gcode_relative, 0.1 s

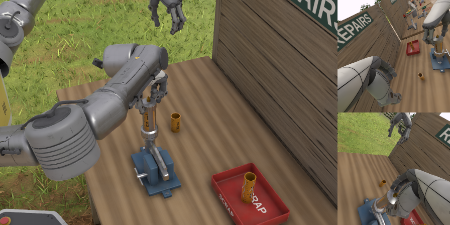R 531 82 237, 0 0 -100, 54 84 0, 47, tips 13 19 134, 26 82 136, 7 82 136, -11 44 71. L 560 370 311, 0 0 -100, -87 50 0, 48, tips 13 -19 134, 25 -83 136, 7 -83 135, -11 -43 71. Base. Camera 639 -883 1036, -4 76 -65, 100 6 0

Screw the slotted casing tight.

T1 G91 G1 X0.0 Y0.0 Z0.0 A0.0 B0.0 C-0.7 S34.4
T1 M100 (thumb) 0.5 3.3 0.5
T1 M100 (index) 0.0 -1.5 0.0
T1 M100 (middle) 0.0 -1.5 0.0
T2 G91 G1 X0.0 Y0.0 Z0.0 A0.0 B0.0 C0.0 S47.8
